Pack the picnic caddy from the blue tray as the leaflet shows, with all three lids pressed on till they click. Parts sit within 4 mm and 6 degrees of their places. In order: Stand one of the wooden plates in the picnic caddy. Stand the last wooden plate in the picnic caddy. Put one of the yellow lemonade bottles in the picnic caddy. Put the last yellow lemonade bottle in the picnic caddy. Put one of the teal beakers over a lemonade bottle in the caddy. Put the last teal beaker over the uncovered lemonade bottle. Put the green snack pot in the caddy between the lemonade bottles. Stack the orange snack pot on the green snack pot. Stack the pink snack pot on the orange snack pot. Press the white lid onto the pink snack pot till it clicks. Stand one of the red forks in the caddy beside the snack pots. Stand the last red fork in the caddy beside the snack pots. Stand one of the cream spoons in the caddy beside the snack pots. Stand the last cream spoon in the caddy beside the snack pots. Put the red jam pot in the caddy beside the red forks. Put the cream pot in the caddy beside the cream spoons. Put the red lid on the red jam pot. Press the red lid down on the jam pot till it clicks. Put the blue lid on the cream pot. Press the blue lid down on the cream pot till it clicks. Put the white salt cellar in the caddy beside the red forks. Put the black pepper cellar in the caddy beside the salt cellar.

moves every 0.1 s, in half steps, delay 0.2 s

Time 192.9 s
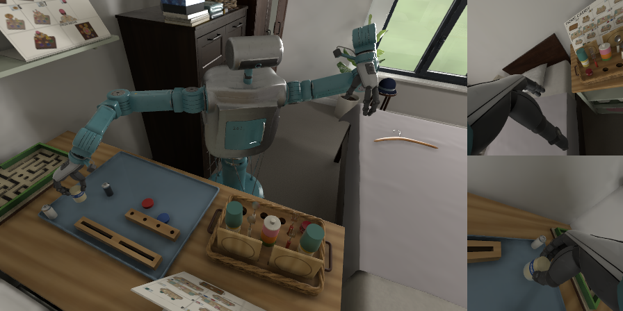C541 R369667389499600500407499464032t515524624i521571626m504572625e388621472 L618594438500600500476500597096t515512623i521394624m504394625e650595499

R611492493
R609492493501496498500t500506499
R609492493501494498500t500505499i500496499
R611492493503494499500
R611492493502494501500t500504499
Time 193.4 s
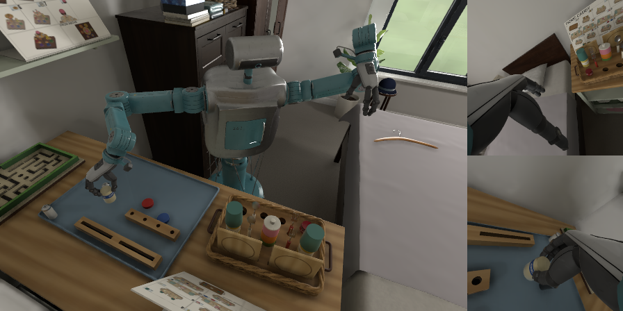C541 R399665388500600499408500460032t516524624i521570625m504573625e389620464 L618594438500600500476500597096t515512623i521394624m504394625e650595499

R609492493500494500500t501505499
R609492493501494498500t501507498i499496499e529494427
R609492495501494498500t501508498i499495499m500498499e536488425
R609490493500494500500t501509498i499494499e544486422
R609492493500494500500t501511498i500492499m501496499e550488421
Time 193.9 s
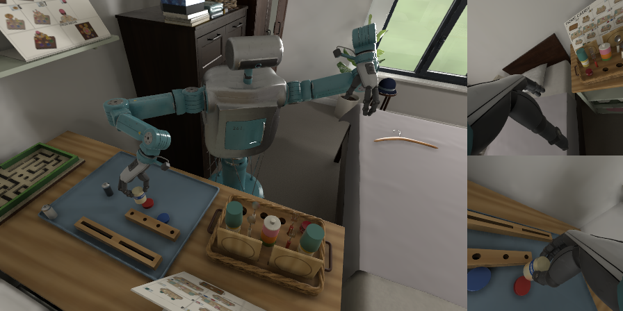C541 R429662386500600500411500455032t516525624i521570625m504572625e396619446 L617594438500600500476500597096t515512623i521394624m504394625e650595499

R609492493501494498500t501513497i500491498e560476423
R609492495501494498500e567464427
R609490495t501510498i499492498e575462429
R609490493502496501500t500509498i499494498m500497499e582462434
R609490493503494499500t500508498m500498499e589448444
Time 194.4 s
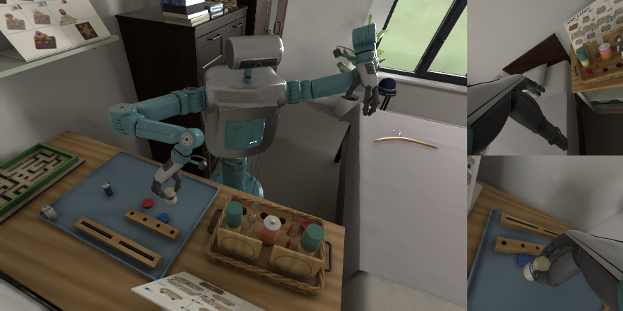C541 R458660385500600499413500451031t516525624i521570625m505572625e413612425 L618594438500600500476500597096t515512623i521394624m504394625e650595499

R609490493501494498500i500495499e596440455
R609490495500494500500t501510498i500494499e601434465
R609492495500494500500t501513497i500492498m500496499e607436473
R609492493t501514497i499490498e611438487
R609494495499496497500e609454493
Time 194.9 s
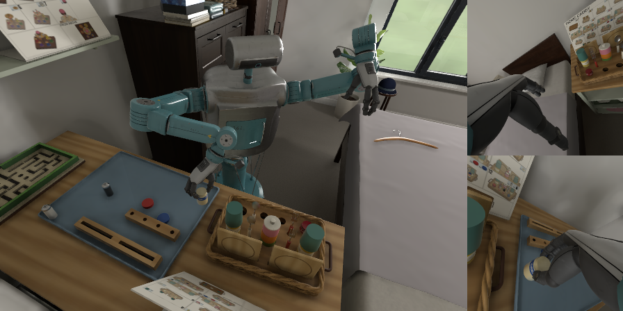C541 R488658383499600500416500446031t516525624i521570625m504572625e441596414 L618594438500600501476499597096t515512623i521394624m504394625e650595499

R607502494498496499500t501513497i499491498e604486491
R599518493500496500500t501511497i500492498e593510490
R585532496501496498500t501510498i500493499e583526491
R558542497t501509498m500497499e559526493
R530542497i500494499e531522495
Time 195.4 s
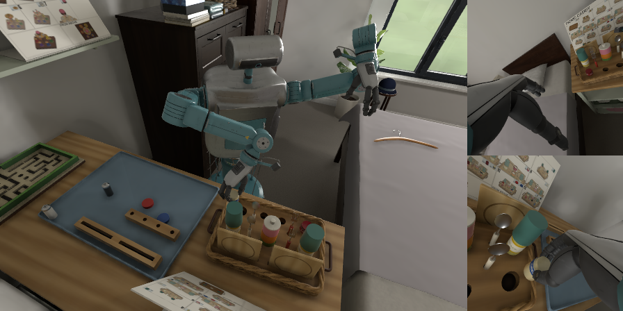C541 R515661382500600500417500444031t516525624i521570625m504572625e468593412 L618594438500600500476500597096t515512623i521394624m504394625e650595499

R511526499t501508499m500498500e510518495
Rt500507499i500495499e501506498
Rt500507499
Rt500505499i499496499m500498499
Rt500504499i499497499m500499499
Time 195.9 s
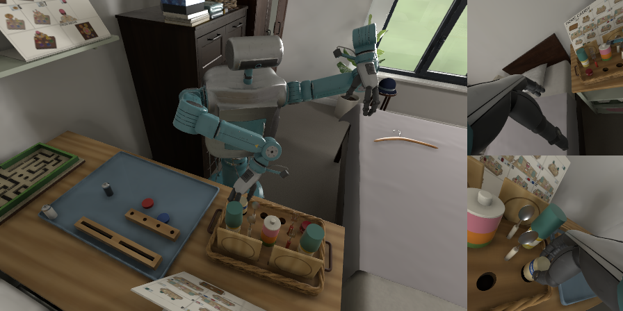C541 R519667382500600500418500443032t516525624i521570626m504572625e472597411 L617594438500600500477500597096t515512623i521394624m504394625e650595499

Rt500503499i499498499
R500504500
R497512501t501508499i500495500m500498500
R498518499t501512498i500492499m500497500
R500520500t502517496i500489498m500495499
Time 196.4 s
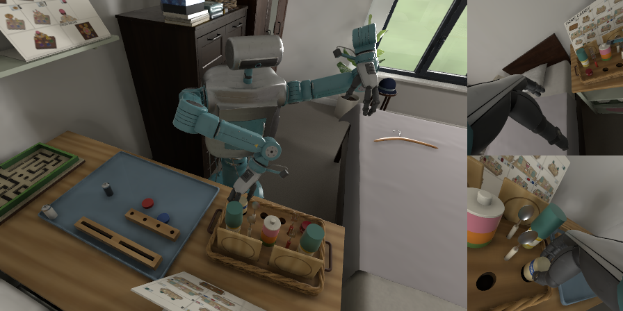C541 R519668382500600500418500443032t516524624i521570625m504572625e472597411 L618594438500600500476500597096t515512623i521394624m504394625e650595499

R500520500t501513497i500491498
R500524500t501509498i500493498m501497499
R500526500t500506499i500495499
R500524500t500504499i500496499m500499500
R500518500t500503499i499497499
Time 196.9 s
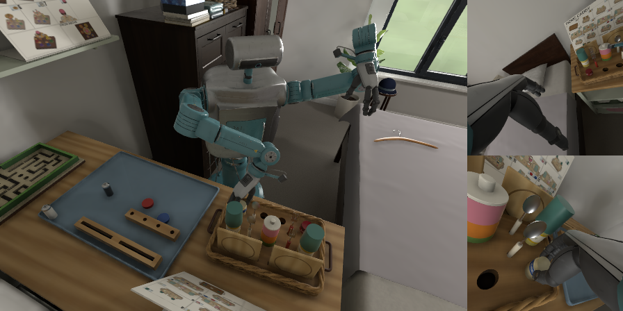C541 R519674382500600500418500443031t516525624i521570625m505572625e473601410 L618594438500600500476500597096t515512623i521394624m504394625e650595499

Rt500503500i499498500
Rt500503500
Rt501507498i500496499
Rt501506499i500496499
Rt500503500i500498500
Rt500499500i500500501m500499500
R499500502t500499500i500501500m500501500
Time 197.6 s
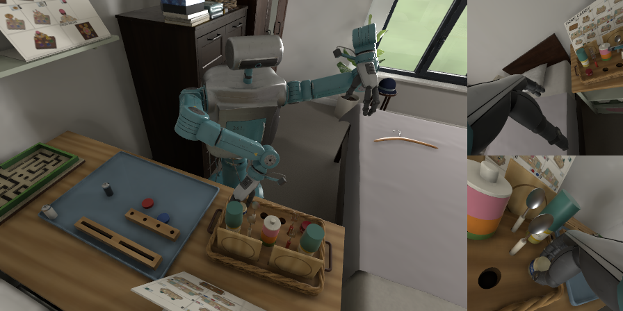C541 R519676382500600500418500443034t516523625i521571626m504572625e473602410 L618594438500600500476500597096t515512623i521394624m504394625e650595499

Rt500498500i500502500m500502500
R500500500t500498500i500503500m500503500
Rt500497500i500503500m500503500
Rt500492500i500508500m500507500
Rt499493500i500506500m500505500
Rm500502500
hold
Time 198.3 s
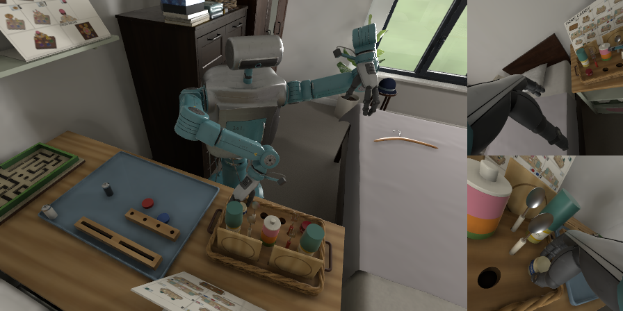C541 R519676382500600500418500443046t516517625i521577626m504579626e473602410 L618594438500600500476500597096t515512623i521394624m504394625e650595499

R500484500
R500460500
R500432500
R497410501e489448515
R487400502499494502500t500496500i500504500m500505500e476436522
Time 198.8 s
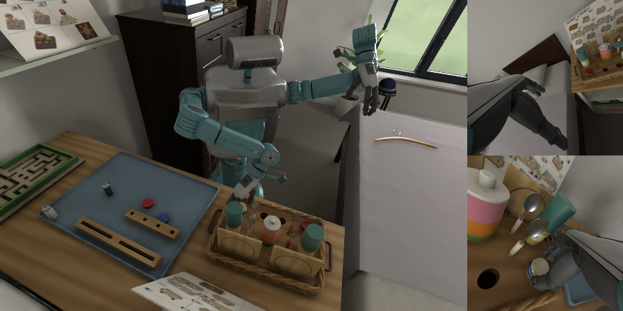C541 R519670382500600500418500443050t515514625i521579626m504579626e472598410 L618594438500600500476500597096t515512623i521394624m504394625e650595499

R469402505499488502500e459426529
R446426506500480500500e436434530
R426460508502470501500t500498500e405464522
R419490510502464501500e393488519
R422510509500462500500
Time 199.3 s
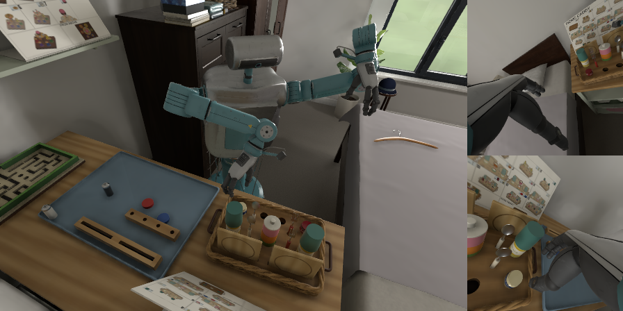C541 R510648383500600499425500434058t515511625i521583626m504584626e457583417 L618594438500600500476500597096t515512623i521394624m504394625e650595499

R427522511500462500500
R432526510502462501500e399532520
R434528509502462501500e402540526
R435528507500462500500
R437528507500462500500
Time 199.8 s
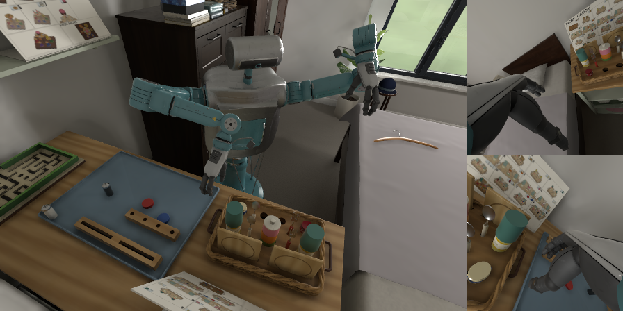C541 R490651385500600500453500412059t515510625i521583626m504584626e429588422 L618594438500600500477500597096t515512623i521394624m504394625e650595499

R439526508500464500500
R441526508500464500500
R441526508500462500500
R439526508500462500500
R439526508500462500500
